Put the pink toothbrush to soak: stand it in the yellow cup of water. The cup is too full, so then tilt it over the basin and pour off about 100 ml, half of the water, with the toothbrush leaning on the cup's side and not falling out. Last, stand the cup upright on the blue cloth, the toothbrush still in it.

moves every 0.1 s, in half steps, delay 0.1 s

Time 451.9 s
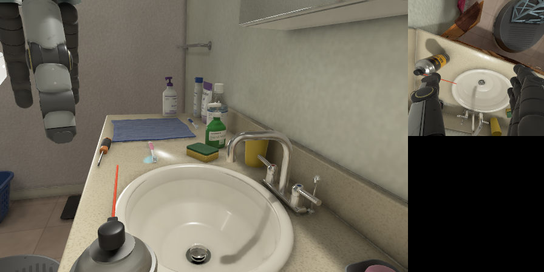C518 R458515323500600500445500584152t500408676i530590678m500590678r470590678e377369355

hold
Ri500503499r500503499
Ri500513494r500513494
Ri500520490r500520490
Ri500527483r500527483
Ri500521485r500521485
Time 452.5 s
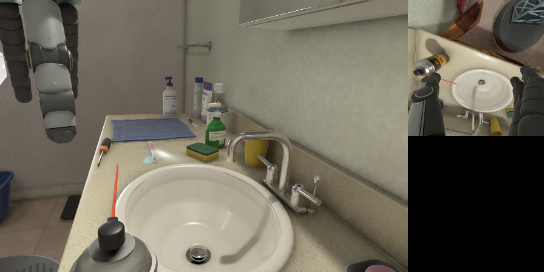C518 R458515323500600500445500584152t500408676i530606671m500590678r470606671e377369355

Ri500513490r500513490
R500500500i500507494r500507494
hold
Ri500501499r500501499
R500500506500502500500t500504500m500497500
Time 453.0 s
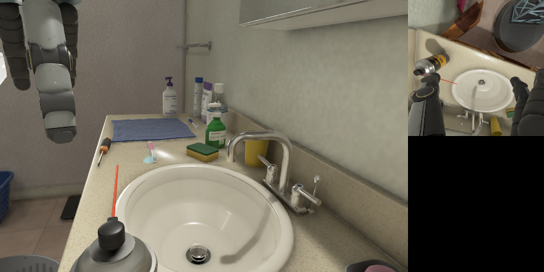C518 R458515323500600500445500584152t500407676i530624657m500590678r470624657e377369355

R499502516500504500500t500507500m500493500
R499508534500510500500t500510500m500490500
R500514554500518500500t500510499m500490499
R500518576500526500500t500509499m500490499
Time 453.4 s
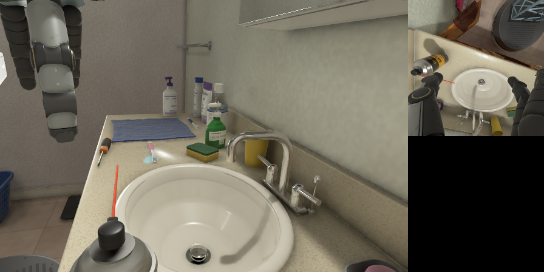C518 R457515326500600500448500586145t500415676i530625657m500582679r470625657e378369357

R500520594500530500500t500508500m500490500
R500522604500534500500t500507500m500490500
R499526608502536500500t500507500m500490500
R499526608502536500500t500507500m500489500
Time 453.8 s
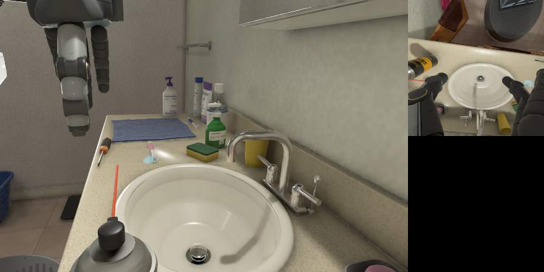C518 R458520344500600500468501595121t500425676i530625657m500569678r470625657e381366365

R499526608502536500500t500507500m500489500
R499524608502536500500t500508499m500489500
R499526608502536500500t500508500m500489500
R499526608502536500500t500509500m500489497
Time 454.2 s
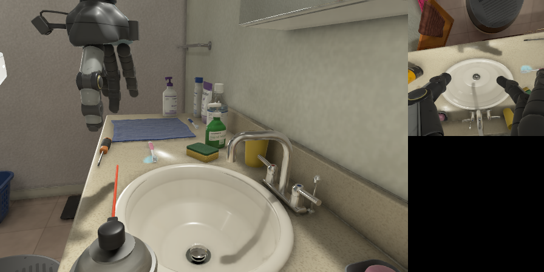C518 R458525367500600500494500600100t500433676i530625657m500556678r470625657e387365375

R499526608504536500500t500509500m500489492
R499524606504536498500t500509500m500489488
R500526604502536498500t500509500m500490486
R500526602502536500500t500509499m500490490
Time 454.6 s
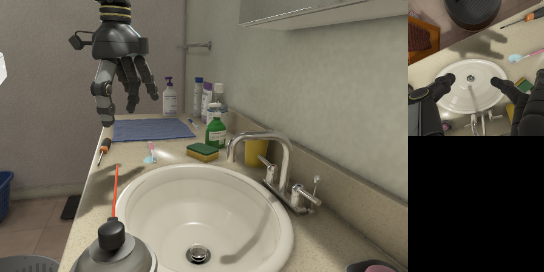C518 R458531390501600502520498598074t500443676i530625657m500540670r470625657e393366385

R500526598502534500500t500510494m500490495e531510541
R499526592504534498500t500511489m500492498e529510538
R499528590504534498500t500511485m500497499e530512547
R501530588502534498500t500510487m500497500e534514555
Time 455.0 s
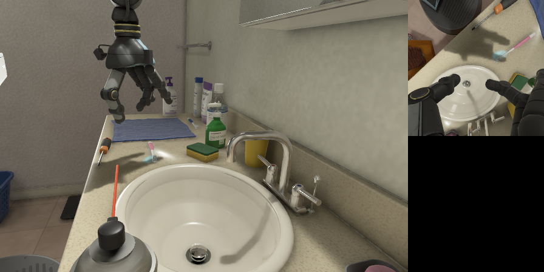C518 R458537410502600502545497589049t500456671i530625657m500528660r470625657e400368395

R501534584502534498500t500509492e533516561
R500536580502534496500t500507497
R500538578502534496500t500506500
R500542578502536496500t500496503i500499501m500495498r500499501
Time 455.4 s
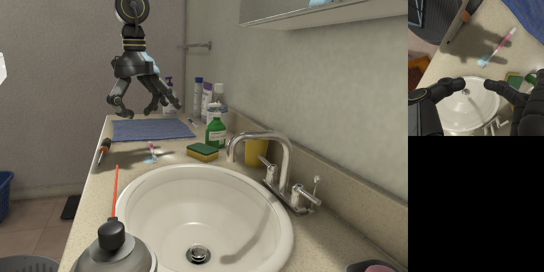C518 R458544428504600503566495575035t500468657i530625657m500526660r470625657e407371409

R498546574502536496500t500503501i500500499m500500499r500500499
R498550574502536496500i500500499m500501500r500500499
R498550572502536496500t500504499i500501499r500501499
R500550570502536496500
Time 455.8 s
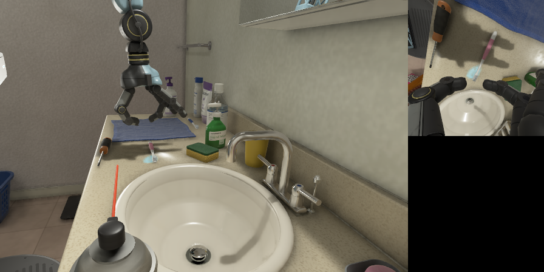C518 R458553444507600503583493555031t500470659i530624657m500524659r470624657e413377426

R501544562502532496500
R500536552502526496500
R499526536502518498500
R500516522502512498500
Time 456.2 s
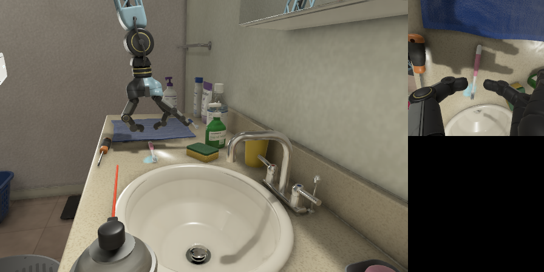C518 R458563458509600503594491534030t500472658i530625656m500525660r470625656e416384442

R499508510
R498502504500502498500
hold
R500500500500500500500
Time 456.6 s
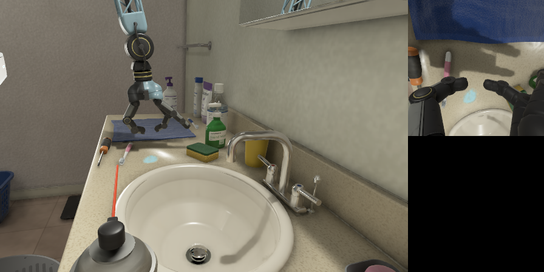C518 R458565461510599503595489528030t500472658i530625656m500525660r470625656e417386446

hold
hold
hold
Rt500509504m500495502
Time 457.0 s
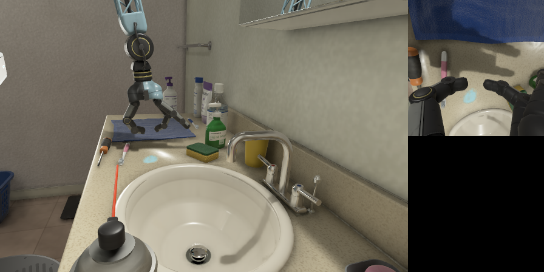C518 R458565461510599503595489528030t500472658i530625656m500525660r470625656e417386446

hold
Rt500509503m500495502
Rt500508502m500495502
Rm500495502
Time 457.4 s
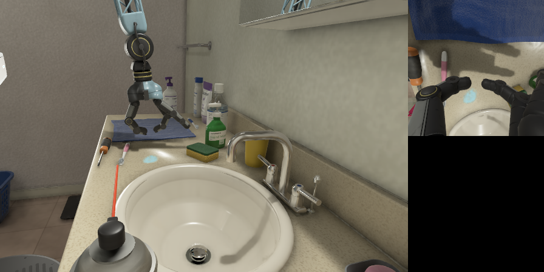C518 R458565461510599503595489528018t500479662i530625656m500521662r470625656e417386446

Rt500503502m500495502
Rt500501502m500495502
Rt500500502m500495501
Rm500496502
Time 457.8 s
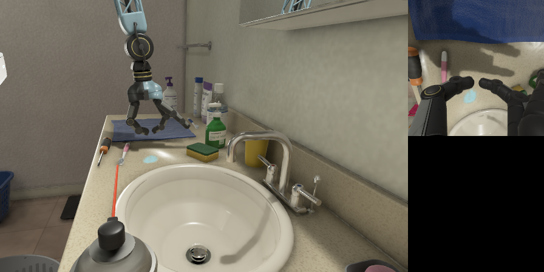C518 R458565461510599503595489528008t500484664i530625656m500516664r470625656e417386446

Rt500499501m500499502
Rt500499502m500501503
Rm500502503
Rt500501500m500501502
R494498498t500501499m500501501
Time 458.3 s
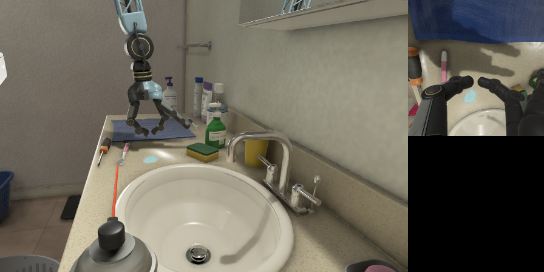C518 R458565461510599503595489528008t500483667i530625656m500514669r470625656e417386446

R486496495500502502500m500501501
R473494492500506504500t500499500
R461494487500508506500t500498502m500501501
R449492482497508508500t500497504m500501502
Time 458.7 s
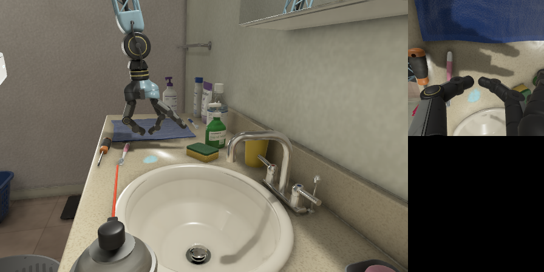C518 R454564459508600502596491526008t500483667i530625656m500515670r470625656e416385445

R441492479497508510500
R445492482497508510500t500497503m500502501
R453492484497508508500t500497503m500502501
R467494489500506506500t500496503
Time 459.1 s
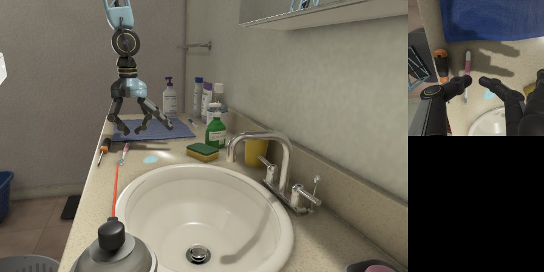C518 R442563455503600500598497520014t500479672i530625656m500516672r470625656e412382444

R480496494500504504500t500496503m500501501
R492500497t500496503m500501502
R498500500
Rm500502501
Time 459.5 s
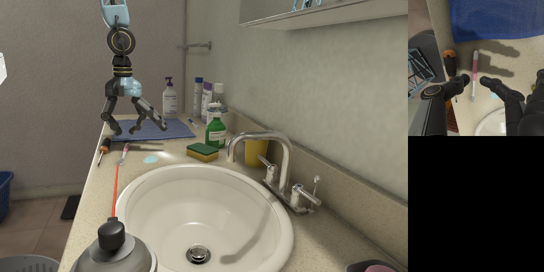C518 R439562454500600500598500518021t500474675i530625656m500518674r470625656e411381443

Rm500502501
Rm500502501
R500506500
R498514500m500502501
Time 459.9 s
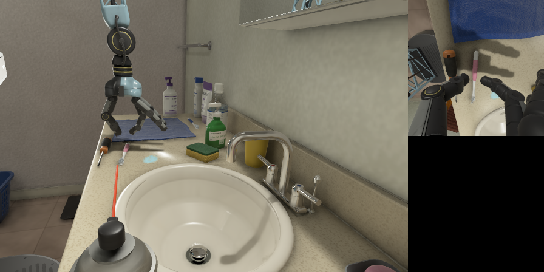C518 R439562454500600500598500518024t500473676i530625656m500520675r470625656e411381443

R498526500
R498536500m500501501
R500542500m500501501
R500542500m500501501
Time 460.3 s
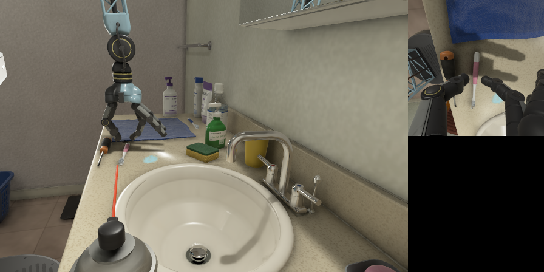C518 R438568454500600500598500518026t500473676i530625656m500522676r470625656e415385445

R500532500m500501501
R498522500m500501501
R500512500m500501501
R500506500m500501501
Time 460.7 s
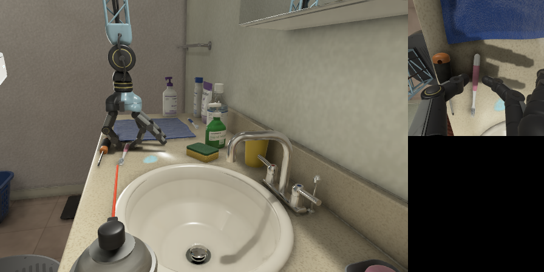C518 R438574455500600500598500518027t500473676i530625656m500523677r470625656e421391447

R500502500m500501501
R500502500
hold
hold
R500504500
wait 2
R500506500t500503501m500497500
hold
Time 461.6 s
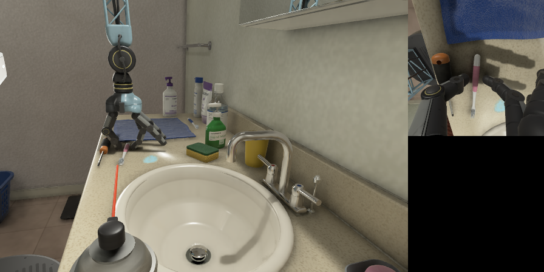C518 R438575455500600500598500518028t500473676i530625656m500525678r470625656e422391447

hold
Rm500499501
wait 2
R502506500
hold
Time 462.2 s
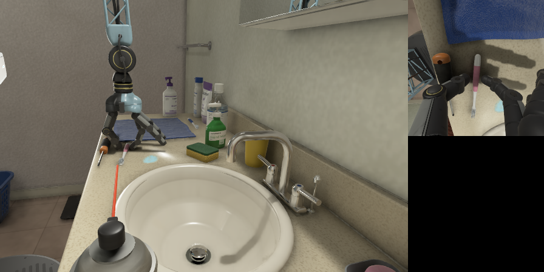C518 R438575454499600500598501518023t500475677i530625656m500521679r470625656e422391447

hold
R502504500
R502502500m500501500
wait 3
Rt500505500m500497500
Rt500504501
hold
Rm500497501
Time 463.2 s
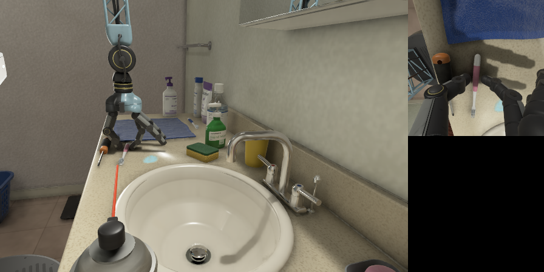C518 R438574454500600500598500518020t500477677i530625656m500520679r470625656e421391447

hold
Rm500497500
Rm500495499
Rm500495499
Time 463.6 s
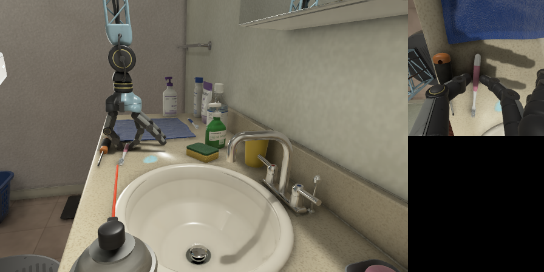C518 R438574454500600500598500518017t500477678i530625656m500518680r470625656e421391447

Rm500495499
Rm500496499
hold
hold
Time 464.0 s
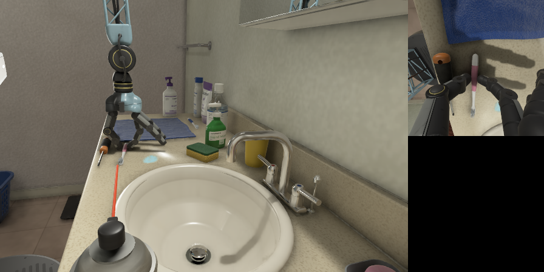C518 R438574454499600500598500518011t500477678i530625656m500512679r470625656e421391447

hold
R502502500
R502498500
R500494500
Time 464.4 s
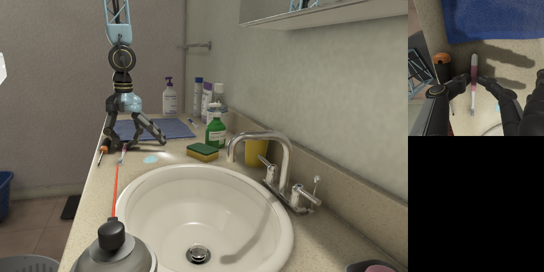C518 R438574454500600500598500518010t500478678i530625656m500511678r470625656e421391447

R500486500
R502476500t500501500
R504468502
R504466502
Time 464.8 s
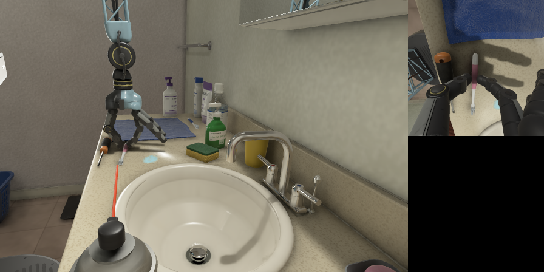C518 R438572455500600500598500518009t500479678i530625656m500511678r470625656e419389446

R502470500
R502478500
R502488500
hold
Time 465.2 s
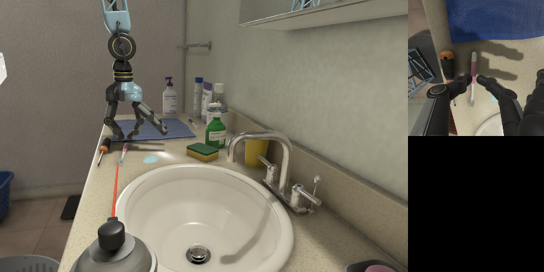C518 R439565455500600500598500518008t500480678i530625656m500511678r470625656e414384445

hold
R500500500
hold
Rt500485499m500519500
R500500498t500477491m500531493
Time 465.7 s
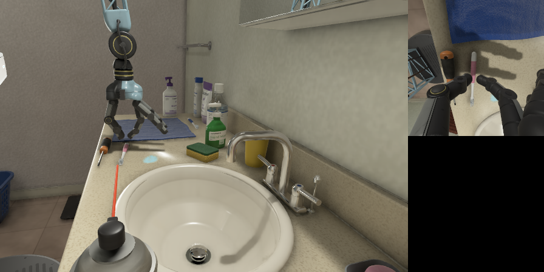C518 R439565455500600500598500518008t500480678i530625656m500511678r470625656e413383445

R502500496m500527492
R504500494
R505502492t500496493m500504494
R507504489t500498500i500499501m500499500r500499501
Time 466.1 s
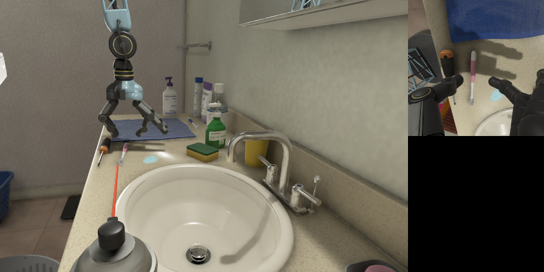C518 R439565454500600500598500518054t500461671i530625656m500538672r470625656e414383444

R509504487t500498499m500500498
R509504487t500499500m500499499
R509502487500498500500t500502501i500497502m500495498r500497502
R507502489t500500498i500501500m500501500r500501500
